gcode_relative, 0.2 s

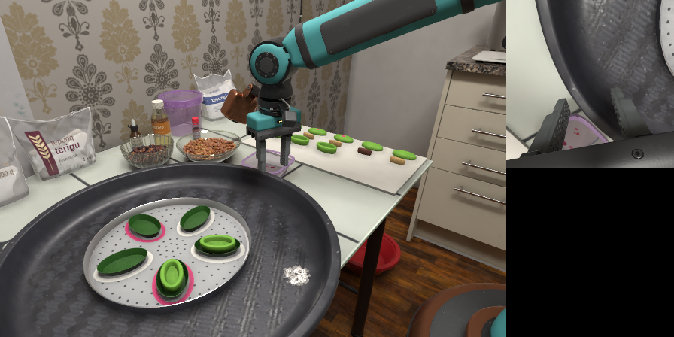R 652 57 98, 0 1 -100, 51 86 1, 49. Camera 343 678 449, 45 -76 -46, -87 -50 -2

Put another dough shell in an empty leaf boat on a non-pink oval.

G91 G1 X-3.8 Y-46.7 Z0.5 A0.0 B0.1 C2.0 S49.2
